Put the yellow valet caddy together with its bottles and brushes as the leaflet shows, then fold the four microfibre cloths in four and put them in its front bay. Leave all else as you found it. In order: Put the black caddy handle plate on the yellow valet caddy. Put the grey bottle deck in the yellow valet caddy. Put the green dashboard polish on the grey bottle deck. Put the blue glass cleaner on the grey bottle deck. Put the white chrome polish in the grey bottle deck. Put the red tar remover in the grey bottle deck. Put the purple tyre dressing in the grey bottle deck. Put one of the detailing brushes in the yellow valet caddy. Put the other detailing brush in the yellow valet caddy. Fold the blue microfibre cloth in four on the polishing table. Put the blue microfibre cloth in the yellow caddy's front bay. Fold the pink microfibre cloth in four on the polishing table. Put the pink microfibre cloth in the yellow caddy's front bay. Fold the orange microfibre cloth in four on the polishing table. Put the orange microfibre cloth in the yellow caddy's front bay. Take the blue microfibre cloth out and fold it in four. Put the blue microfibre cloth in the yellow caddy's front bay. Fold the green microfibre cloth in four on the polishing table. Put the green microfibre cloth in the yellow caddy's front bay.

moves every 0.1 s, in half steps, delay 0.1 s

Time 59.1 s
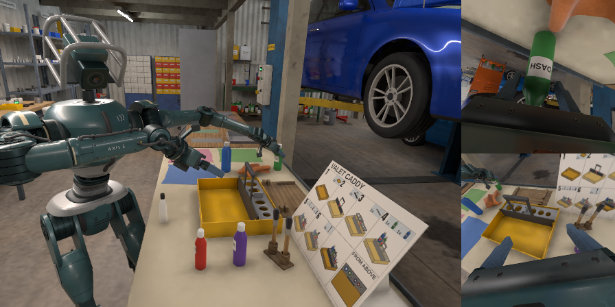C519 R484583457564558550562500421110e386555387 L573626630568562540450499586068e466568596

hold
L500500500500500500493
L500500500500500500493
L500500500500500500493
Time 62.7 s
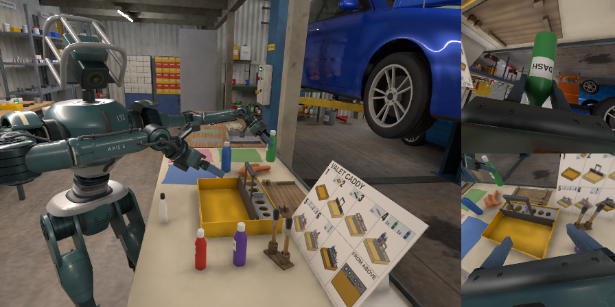C519 R484583457564558550562500421110e386555387 L553595576571562468541500591045e442578608

L470508443500532500500
L472508442498532500500e500510498
L472508440500532500500e508510495
L472508440500532500500
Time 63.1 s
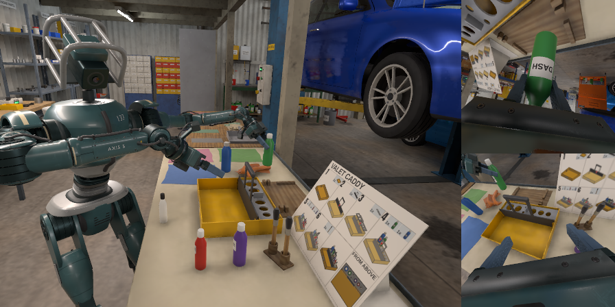C519 R484583457564558550561500421110e386555387 L547596564562562452561500579045e442579608

L470508443500534500500
L471508445500532500500
L471508445500532500500
L470508443500532500500
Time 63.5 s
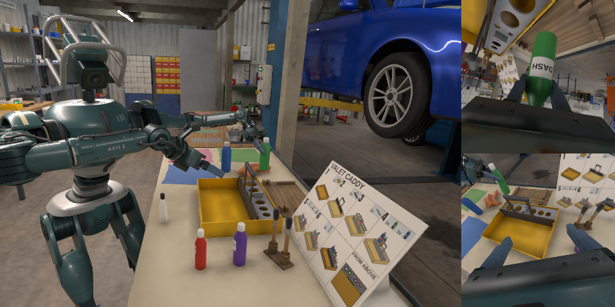C519 R484583457564558550561500421110e386555387 L541598552549562439578500563045e444579607

L470506443498532500500e517502492
L468510443498532500500e521502490
L471520447500530500500e517498492
L473530450500528500500e517494492
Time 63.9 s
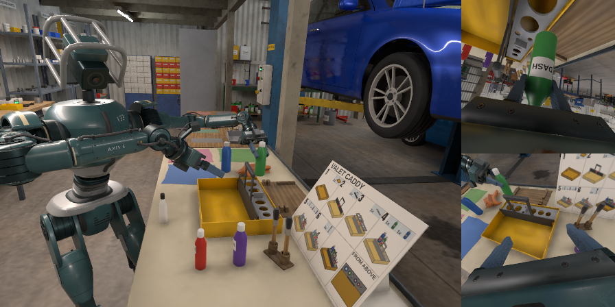C519 R484583457564558550561500421110e386555387 L535600540534562429590500543045e448579606

L473540452500526500500e517496492
L476542456500524500500
L483530473500514500500
hold
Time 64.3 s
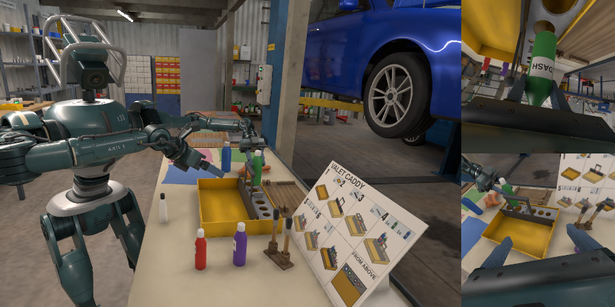C519 R484583457564558550561500421110e386555387 L529608529520562424597500525045e451578604

hold
hold
hold
L500500500
L500504500
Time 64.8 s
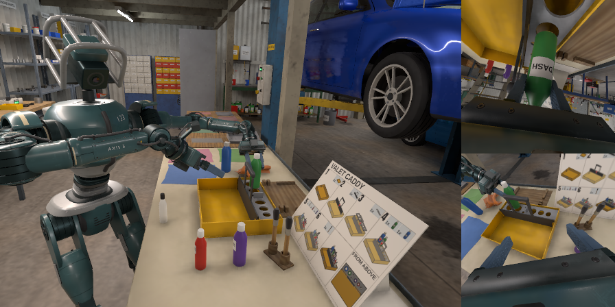C519 R484583457564558550562500421110e386555387 L529609528518562424597500523045e452577604

L498508498
L498510498
L498510498
L498512498
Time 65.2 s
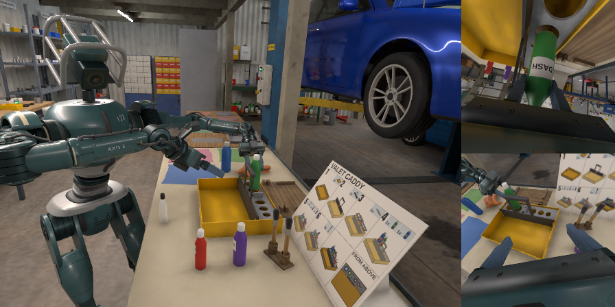C519 R484583457564558550561500421110e386555387 L528611528518562424597500523045e452577604

L498512498
L500510500
L500510500
L500510500
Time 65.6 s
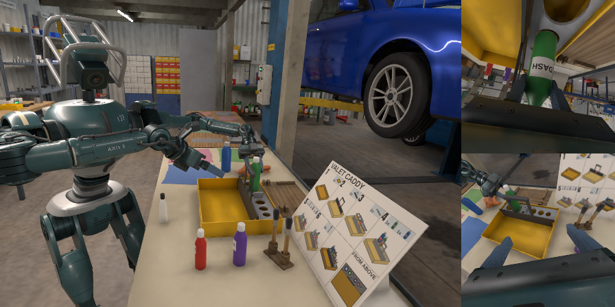C519 R484583457564558550561500421110e386555387 L528614528518562424597500523045e452578604

L500512500
L500512500
L500512500
L500510502
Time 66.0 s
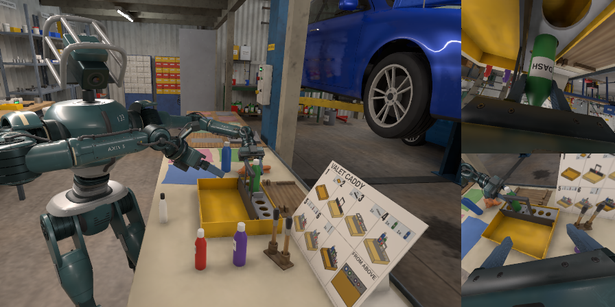C519 R484583457564558550561500421110e386555387 L528616528518562424597500523045e452577604

L500510502
L500510500
L500512500
L500512500
